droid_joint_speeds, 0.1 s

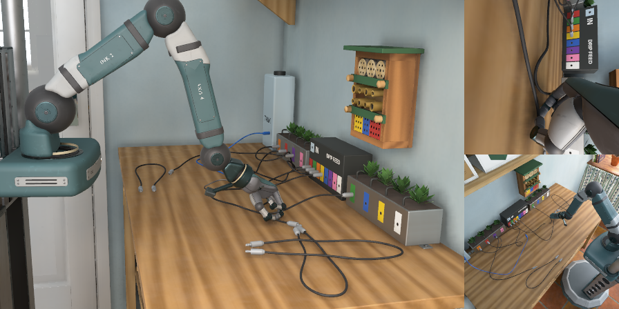R joints -4 45 121 -38 -53, 611 22 1, 44 -45 -78, 72 69 0, 0, tips 18 36 106, 19 50 107, 7 45 62. Torso joints 649. Base. Camera 371 -1303 479, 9 97 -22, 100 -8 2

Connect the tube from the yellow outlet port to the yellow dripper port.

[-0.03, -0.19, 0.44, -0.11, 0.24, 1.00, 0.000, 0.000, 0.000, 0.000, 0.000, 0.000, 0.000, 0.000, 0.000, 0.000, 0.000, 0.000, 0.00]
